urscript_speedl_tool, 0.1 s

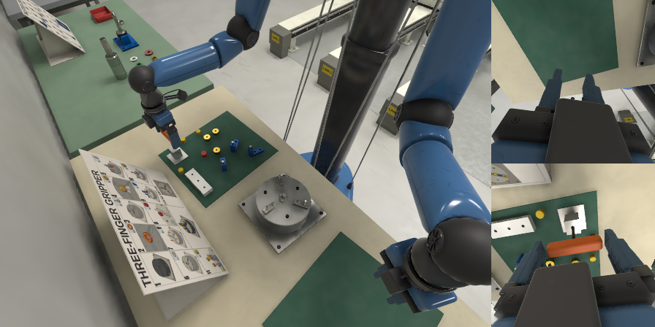R -289 641 573, 0 100 0, -67 0 74, 94. L 246 540 90, 0 100 0, -26 0 97, 35. Base. Camera 763, -4 82 57, 100 5 0

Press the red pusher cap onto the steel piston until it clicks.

speedl(in_tool([0.002, 0.000, -0.160, 0.00, 0.00, 0.00]), a=5) # right
rq_move(0) # right
speedl(in_tool([0.000, 0.000, 0.000, 0.00, 0.00, 0.00]), a=5) # left
rq_move(161) # left
set_base([0.000, 0.000, 0.00])
